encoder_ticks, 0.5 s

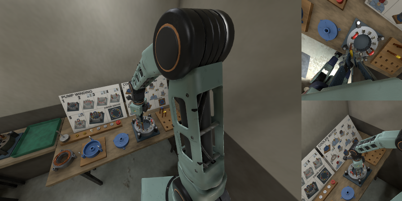R joints -22 21 3 116 -1 44 -39, 413 178 141, -1 1 -100, 90 -44 -1, 10. Torso joints 425. Base. Camera 3 131 696, 74 -4 -67, -5 -100 0
1797,2284,2080,3368,2042,2545,1606,10,425,0,0,2048

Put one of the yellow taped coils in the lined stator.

1797,2299,2080,3374,2040,2524,1607,7,425,0,0,2048
